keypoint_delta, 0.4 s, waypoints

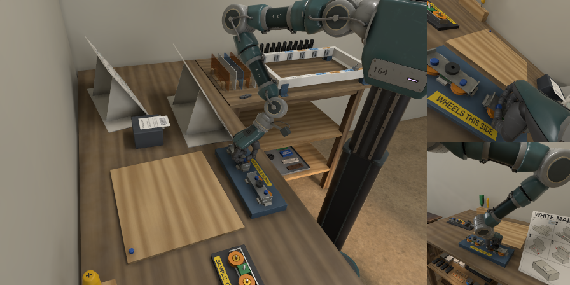R 137 716 839, 0 100 -1, -93 -1 -36, 2, tips 18 35 105, 19 58 106, 7 45 63, -10 43 56, -22 42 51. Base. Camera 754, 3 60 80, 100 -4 0

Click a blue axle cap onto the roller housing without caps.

R499502498498499502506499505t504525484i505475483m500499500r500500500l500500500 B500500500
